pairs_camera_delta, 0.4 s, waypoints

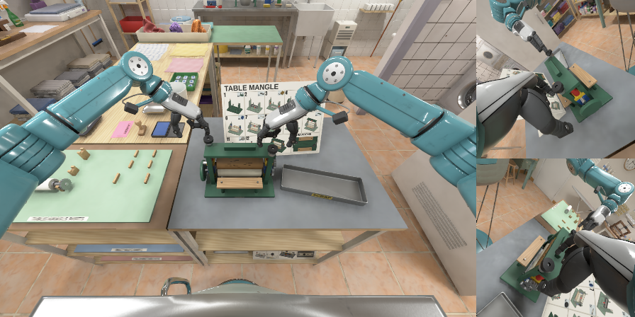R 109 -43 521, 1 64 76, -100 1 0, 47, tips 15 4 124, 15 89 124, 6 44 75. L -145 -78 564, 0 64 77, -100 0 0, 48, tips 15 -4 124, 12 -91 124, 6 -44 74. Base. Head 0 50. Camera 595, 0 -64 -77

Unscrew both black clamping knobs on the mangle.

R: position x=-4 y=+1 z=-1 rotation rx=+0.0 ry=-0.1 rz=+0.1 grip=-1 thumb thumb_x=+0 thumb_y=+0 thumb_z=+0 index index_x=+0 index_y=+0 index_z=+0 middle middle_x=+0 middle_y=+0 middle_z=+0 | L: position x=-6 y=+19 z=-16 rotation rx=-0.1 ry=+0.2 rz=+0.3 grip=-2 thumb thumb_x=+0 thumb_y=+0 thumb_z=+0 index index_x=+2 index_y=+4 index_z=+1 middle middle_x=+0 middle_y=+1 middle_z=+0 | base forward=+0 left=+0 turn_left=+0.0 | head pan=-0.1 tilt=+0.0
